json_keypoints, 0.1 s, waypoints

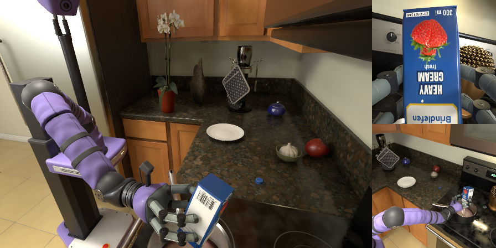R 719 -403 179, 97 -21 11, -23 -95 22, 49, tips 18 -33 146, 18 32 147, -18 33 146, -18 -32 146. Camera 776 -655 499, -26 87 -43, 96 27 -3
{"arm": {"points": [602.5, -378.4, 165.4, 727.0, -370.3, 171.5, 711.2, -436.1, 187.0], "thumb": [18.5, -33.3, 146.4], "index": [18.4, 32.0, 146.5], "middle": [-18.4, 33.0, 146.5], "ring": [-18.4, -31.8, 146.3]}}

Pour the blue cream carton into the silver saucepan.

{"arm": {"points": [603.0, -381.0, 166.1, 725.8, -379.1, 175.9, 713.1, -432.5, 185.8], "thumb": [18.5, -17.7, 142.5], "index": [18.4, 10.0, 140.6], "middle": [-18.4, 11.1, 140.6], "ring": [-18.4, -10.0, 140.5]}}
